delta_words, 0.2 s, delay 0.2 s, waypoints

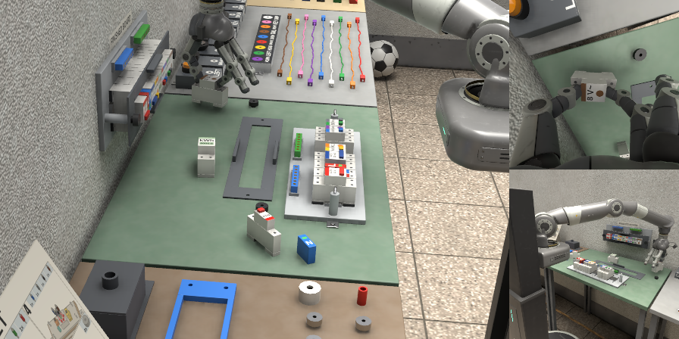R -87 752 1987, 0 100 0, 92 0 -39, 37, tips 0 -32 175, 30 110 169, 0 28 177, -30 109 169. Camera 837, 2 45 89, 100 -4 0

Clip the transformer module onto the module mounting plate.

R right 1 up 14 ccw 1 close 15t500532487i500493504m500454477r500497502
